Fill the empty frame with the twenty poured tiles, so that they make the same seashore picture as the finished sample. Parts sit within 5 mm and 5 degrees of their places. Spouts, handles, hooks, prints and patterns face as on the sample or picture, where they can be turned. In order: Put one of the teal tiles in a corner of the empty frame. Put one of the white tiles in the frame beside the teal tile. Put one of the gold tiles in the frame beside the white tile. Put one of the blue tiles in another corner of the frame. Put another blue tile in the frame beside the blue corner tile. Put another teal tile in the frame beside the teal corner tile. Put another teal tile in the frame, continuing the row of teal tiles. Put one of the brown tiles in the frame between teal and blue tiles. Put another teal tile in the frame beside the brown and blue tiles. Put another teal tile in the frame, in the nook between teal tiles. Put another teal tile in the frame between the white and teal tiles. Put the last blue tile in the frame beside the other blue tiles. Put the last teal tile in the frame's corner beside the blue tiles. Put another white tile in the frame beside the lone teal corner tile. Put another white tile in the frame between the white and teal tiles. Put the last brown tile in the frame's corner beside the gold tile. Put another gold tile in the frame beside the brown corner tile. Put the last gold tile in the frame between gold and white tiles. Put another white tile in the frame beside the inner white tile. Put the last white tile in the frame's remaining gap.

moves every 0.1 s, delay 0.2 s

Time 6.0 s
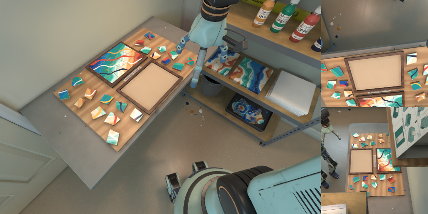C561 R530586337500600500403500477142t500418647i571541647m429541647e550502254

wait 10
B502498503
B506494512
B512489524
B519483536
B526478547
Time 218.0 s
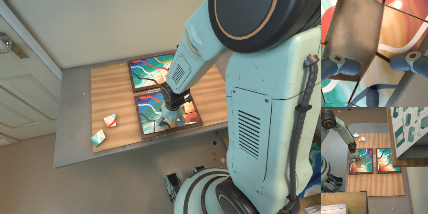C561 R512662322500600500504500400046t500471635i529514637m471514637e530518294

R500497500i503504501m497503501
R500494500i501501501
R500492500m500500501
hold
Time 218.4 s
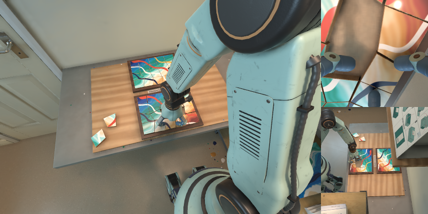C561 R512662322500600500504500400056t500464638i532518638m468518638e530518293

Rt500499501m501499500
R500500500
hold
R498499500t500499501m499501501
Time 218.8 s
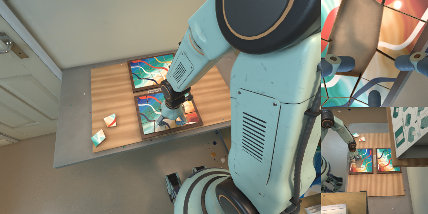C561 R512660322500600500504500400057t500464638i532519638m468518639e531517291

R490493498500503500500
R479488495500506500500
R462488492500511500500
R447492489500515500500
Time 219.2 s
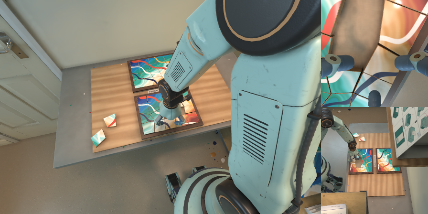C561 R507657321500600500500500400059t500463639i532519638m467519639e530515289

R438497487499517500500
R435500486499518500500
R435500486500519501500
R434500486500519501500
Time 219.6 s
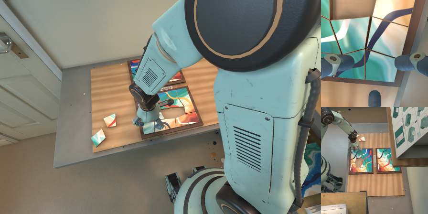C561 R486655316501600500479500402059t500462639i532519638m467519639e523517287

R434500486499519501500
R435502486499519501500
R437505487500518501500
R442508488500517501500
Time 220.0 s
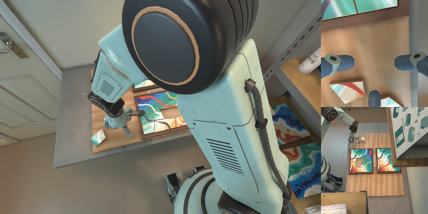C561 R457655310501600500453500412059t500463639i532519638m467519639e508523285

R455513491500513501500
R471516494500508501500
R487511498500504501500
hold
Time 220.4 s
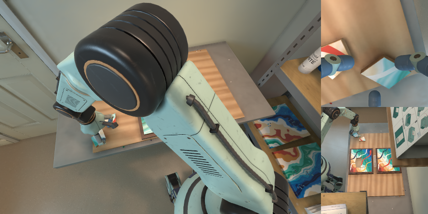C561 R434660305501600500434501425059t500463639i532519638m467519639e492535283

R500501500
hold
hold
hold
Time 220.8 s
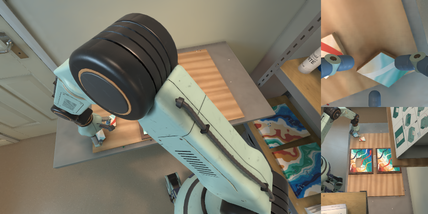C561 R433661305500600500433500426059t500463639i532519638m467519639e490536284

R501503500
R501506500
R500509500
R500509500
R500507500
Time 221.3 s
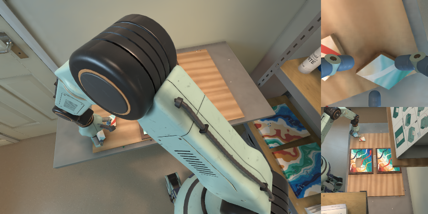C561 R433663305500600500433500426059t500463639i532519638m467519639e490537284

hold
R500501500
hold
hold
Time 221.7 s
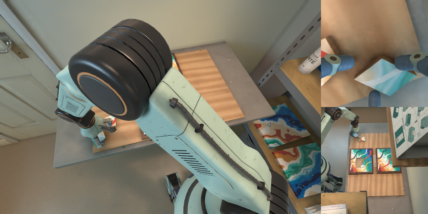C561 R433666305500600500433500426059t500463639i532519638m467519639e489538284

Rt500508495i491494494m510494493
R499500499t500507497i497498499m503498499
Rt500504498i495497499m505497499
Rt500503499i492497498m507497499
Rt500503499i491496497m509496498
R500501500499500500500m509496497
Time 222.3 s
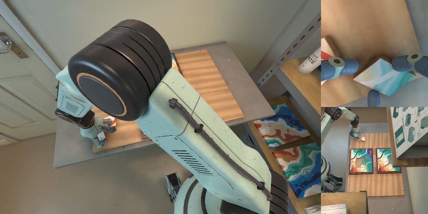C561 R433666305500600500433500426050t500469636i530516637m470516638e489538284

hold
R500501500500500500500
hold
hold
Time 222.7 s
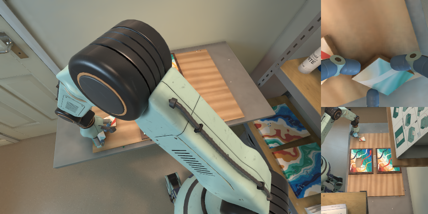C561 R433666305500600499433499426046t500472635i530514637m470514638e489538285

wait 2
R501496500
R502491501500501500500
R510481503500507500500
R521473507499515500500
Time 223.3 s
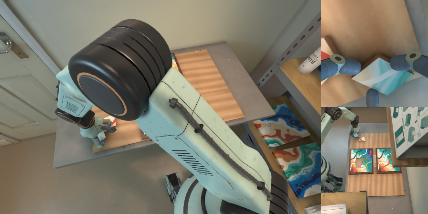C561 R433665305500600500433500426046t500472635i530513637m470514638e490537284

R539476512498528499500
R553486517498539499500
R561494519498545498500
R562499519498547497500
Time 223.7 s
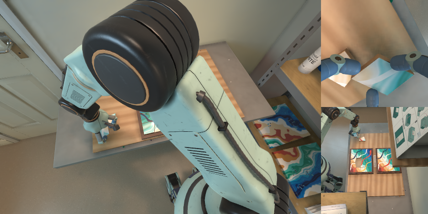C561 R443656308500600498417499444046t500472635i530513637m470514638e498529285

R564501520498548497500
R564500520498547497500
R563500520498547496500
R562501520498546496500
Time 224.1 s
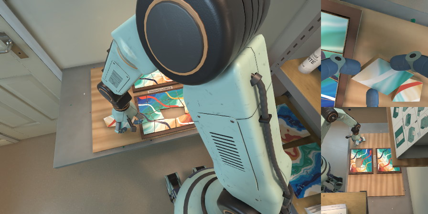C561 R470654316500600495401501510046t500472635i530513637m470514638e513522288

R561504519499545496500
R558506518499543495500
R545508514499533496500
R528510509499521497500
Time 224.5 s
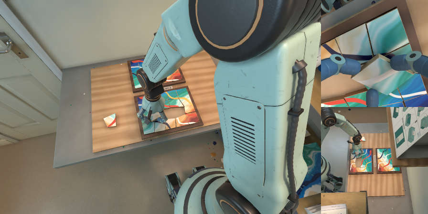C561 R497655325500600492431506572046t500472635i530513637m470514638e526519292

R513507505500510498500
R503503502
hold
hold
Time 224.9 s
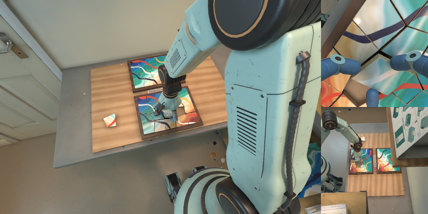C561 R511658329501600491461509592046t500472635i530513637m470514638e531520296

hold
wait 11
R500500499
R500501499
R500503499
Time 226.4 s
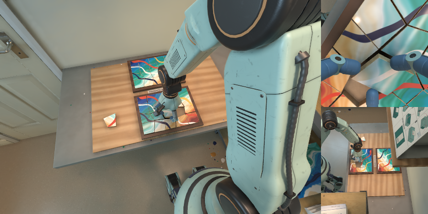C561 R511659329501600491461509592046t500472635i530513637m470514638e530520296

R500504500500499500500
R499502501
R499500502
hold
